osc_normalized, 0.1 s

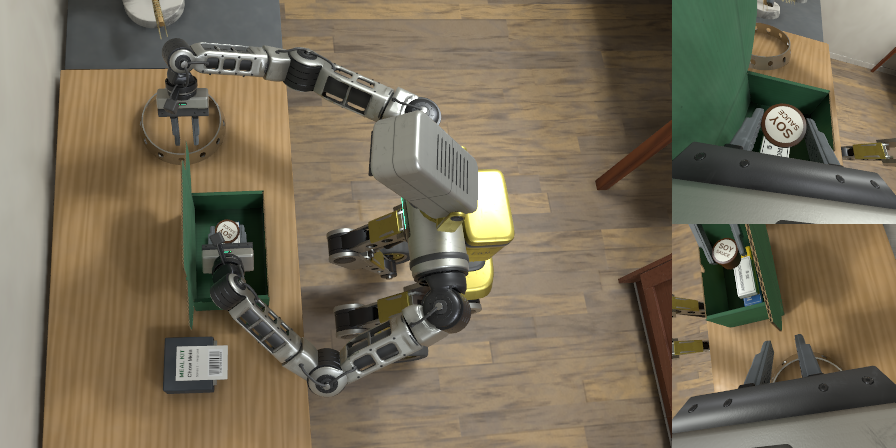R 586 -238 187, 1 53 -85, 100 -1 0, 31. L 503 -22 135, 0 -82 -58, -100 0 0, 56. Base. Camera 477 473 1650, -14 -31 -94, -99 9 12

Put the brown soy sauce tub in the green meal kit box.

[0.000, 0.000, 0.000, 0.000, 0.000, 0.000, 0.44, 0.000, 0.000, 0.000, 0.000, 0.000, 0.000, 0.02, 0.000, 0.000, 0.000]
